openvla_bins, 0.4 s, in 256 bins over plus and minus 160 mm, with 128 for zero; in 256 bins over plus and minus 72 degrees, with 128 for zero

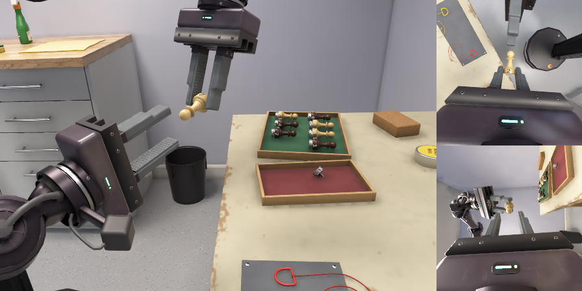R -70 -20 446, 60 -50 62, 14 83 53, 38. L -21 -65 496, -19 97 11, -79 -22 57, 26. Camera 350, -5 -90 -43

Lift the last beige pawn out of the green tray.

128 128 128 128 128 128 87 128 128 128 127 128 129 0
